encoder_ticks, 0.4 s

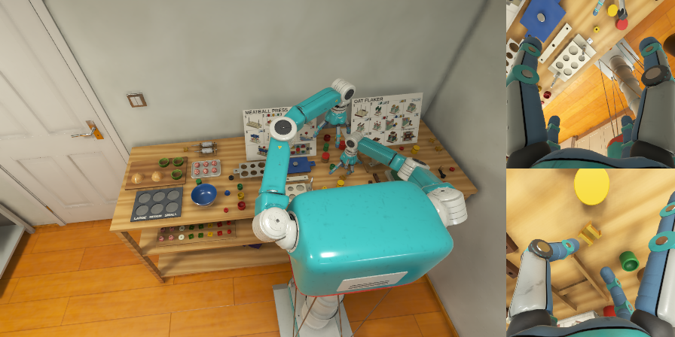R joints 54 29 -50 66 58 -89 24, 538 -216 74, -1 -1 -100, 97 24 -1, 40, tips 0 -27 123, 94 0 111, 0 27 123, -95 0 110. L joints 110 13 -71 54 -76 100 -24, 468 -56 418, 0 0 -100, 0 -100 0, 126, tips 0 73 123, 73 0 123, 0 -73 123, -73 0 123. Torso joints 598. Base. Camera -356 347 1211, 65 -5 -76, -11 -99 -4
2658,2380,1479,2796,2709,1041,2323,40,0,-27,123,94,0,111,0,27,123,-95,0,110,3299,2191,1244,2663,1188,3185,1775,126,0,73,123,73,0,123,0,-73,123,-73,0,123,598,0,0,2048

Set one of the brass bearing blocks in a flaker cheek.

2651,2377,1477,2792,2704,1049,2322,40,0,-27,123,96,0,108,0,27,123,-97,0,108,3299,2191,1244,2663,1188,3185,1775,126,0,73,123,73,0,123,0,-73,123,-73,0,123,598,0,0,2048
